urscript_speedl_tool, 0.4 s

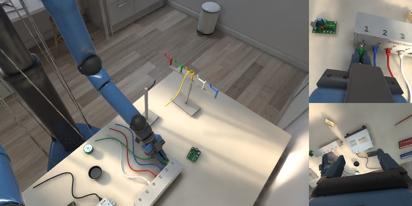R -205 592 17, 8 100 -2, -83 6 -56, 94. L 65 906 330, 54 68 -50, -68 0 -73, 12. Base. Camera 1733, 2 81 59, 100 -2 0

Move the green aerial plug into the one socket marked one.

speedl(in_tool([0.000, 0.000, 0.000, 0.00, 0.00, 0.00]), a=5) # right
rq_move(0) # right
speedl(in_tool([0.021, 0.001, 0.022, 0.00, 0.00, 0.00]), a=5) # left
rq_move(255) # left
set_base([-0.001, 0.000, 0.001])
